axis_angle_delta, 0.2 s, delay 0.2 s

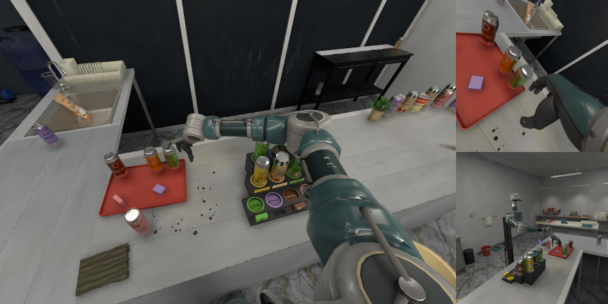R 660 -125 175, 0 0 -100, 98 20 0, 63, tips 15 8 125, 24 85 125, 6 86 125, -10 40 66, -21 39 60. Base. Head -28 46. Camera 128 -44 717, 61 -32 -72, -47 -88 0

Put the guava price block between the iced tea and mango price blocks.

position: -0.1 -0.1 0.0; rotation: 0.05 -0.74 -0.67 0.1; gripper: 6.3; thumb: 0.0 0.1 0.0; index: 0.0 0.0 0.0; middle: 0.0 0.0 0.0; ring: 0.0 0.0 0.0; little: 0.0 0.0 0.0
base: 1.3 7.9 12.1
head: -0.1 0.0
